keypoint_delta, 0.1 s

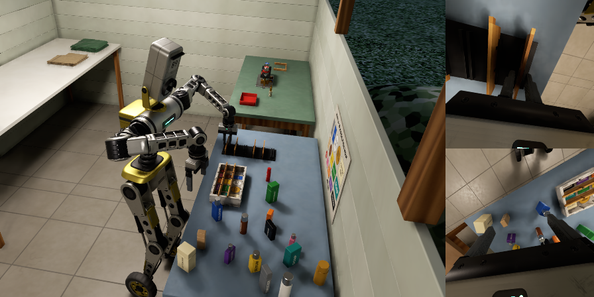R -65 915 1171, 0 100 0, 41 0 91, 110. L 80 1146 1839, 0 100 -1, -99 0 16, 21. Base. Camera 1189, 2 54 84, 100 -5 0

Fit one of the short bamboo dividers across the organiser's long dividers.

R500500500 L500499499521500498479500505
